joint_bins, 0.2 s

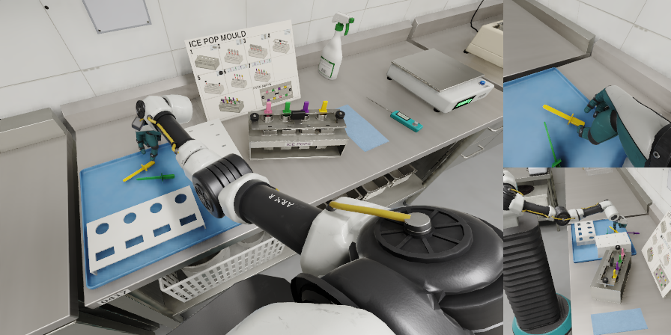R joints 53 -5 41 25 -62 -12, 678 -77 957, -10 35 -93, 96 29 0, 16, tips 15 25 125, 15 69 126, 6 43 75, -10 41 66, -22 39 60. Torso joints 457. Base. Head -35 52. Camera 55 -46 1553, 50 -36 -79, -58 -81 0

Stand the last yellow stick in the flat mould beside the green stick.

129 128 126 129 129 127 42 128 128 128 128 128 128 128 128 128 128 128 128 128 128 128 128 128 128 128 128 128
